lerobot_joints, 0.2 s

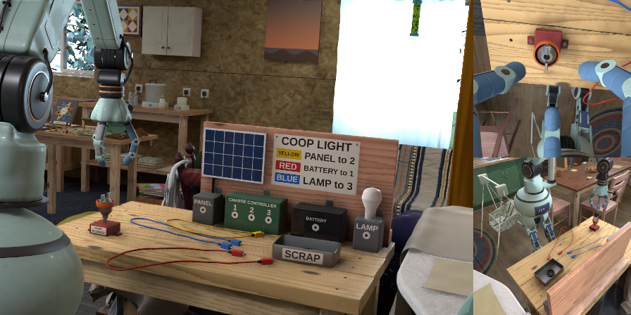R joints -21 29 98 -4 46 133, 470 187 187, 0 0 -100, -32 -95 0, 60, tips 0 -38 146, 33 19 147, -33 19 146. Torso joints 291. Base. Camera -693 -761 431, 88 45 -15, 47 -88 6
{"j1.pos": -21.4, "j2.pos": 29.2, "j3.pos": 98.3, "j4.pos": -3.9, "j5.pos": 46.0, "j6.pos": 132.8, "grip.pos": 42, "thumb_x.pos": 0.0, "thumb_y.pos": -37.9, "thumb_z.pos": 146.4, "index_x.pos": 33.0, "index_y.pos": 18.7, "index_z.pos": 146.5, "middle_x.pos": -33.2, "middle_y.pos": 19.4, "middle_z.pos": 146.3, "t1.pos": 290.7, "forward.pos": 0.0, "left.pos": 0.0, "turn_left.pos": 0.0}

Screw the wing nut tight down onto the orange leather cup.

{"j1.pos": -21.6, "j2.pos": 26.7, "j3.pos": 96.8, "j4.pos": -3.6, "j5.pos": 50.3, "j6.pos": 132.6, "grip.pos": 43, "thumb_x.pos": 0.0, "thumb_y.pos": -37.4, "thumb_z.pos": 146.3, "index_x.pos": 32.7, "index_y.pos": 18.5, "index_z.pos": 146.5, "middle_x.pos": -33.6, "middle_y.pos": 18.6, "middle_z.pos": 146.5, "t1.pos": 290.7, "forward.pos": 0.0, "left.pos": 0.1, "turn_left.pos": 0.0}
